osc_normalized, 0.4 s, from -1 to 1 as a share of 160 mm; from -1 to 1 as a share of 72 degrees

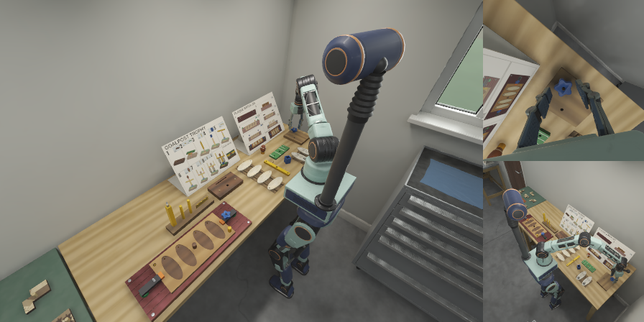R 435 -497 64, 0 -1 -100, -60 -80 0, 60. Base. Camera -223 813 942, 51 -56 -65, -74 -67 0

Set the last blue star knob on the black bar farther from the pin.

[-0.002, 0.000, -0.059, 0.000, 0.000, 0.000, 0.14, 0.000, 0.000, 0.000]
